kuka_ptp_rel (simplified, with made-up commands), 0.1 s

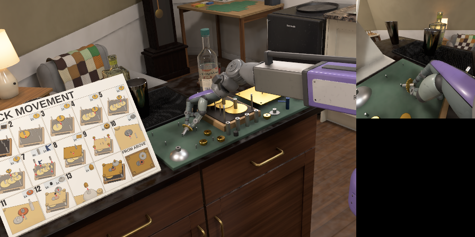R joints -24 84 156 47 -58 -18, 634 431 39, -38 47 -80, 78 62 0, 0, tips 15 41 122, 16 64 122, 6 35 80, -8 30 70, -18 31 63. Torso joints 710. Base. Camera -411 626 599, 88 -13 -45, -21 -97 -12

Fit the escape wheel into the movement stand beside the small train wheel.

PTP_REL {A1 -0.33, A2 0.42, A3 -1.4, A4 -1.37, A5 0.28, A6 0.43}
